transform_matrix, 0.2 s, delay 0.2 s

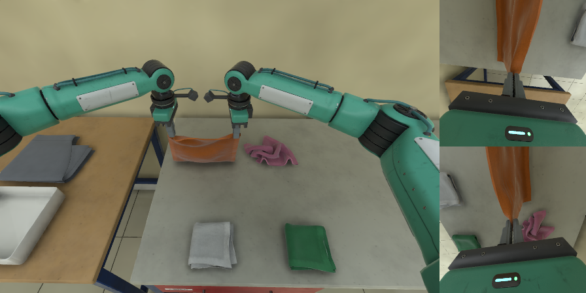R 647 -58 1019, 0 0 -100, 100 7 0, 4. L 651 168 1022, 0 -1 -100, -100 7 0, 3. Base. Head 0 46. Camera 138 0 1483, 69 0 -72, 0 -100 0
right matrix: -0.066 0.998 0.000 0.647 0.998 0.066 -0.001 -0.058 -0.001 0.000 -1.000 1.019; gripper: 0.004
left matrix: -0.068 -0.998 0.001 0.651 -0.998 0.068 -0.007 0.168 0.007 -0.001 -1.000 1.022; gripper: 0.003
base: 0.000 0.000 0.000
head: -0.002 0.799

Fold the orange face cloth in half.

right matrix: -0.034 0.999 -0.006 0.635 0.999 0.034 0.000 -0.077 0.000 -0.006 -1.000 1.068; gripper: 0.002
left matrix: -0.032 -0.999 -0.006 0.634 -0.999 0.032 -0.002 0.154 0.002 0.006 -1.000 1.070; gripper: 0.001
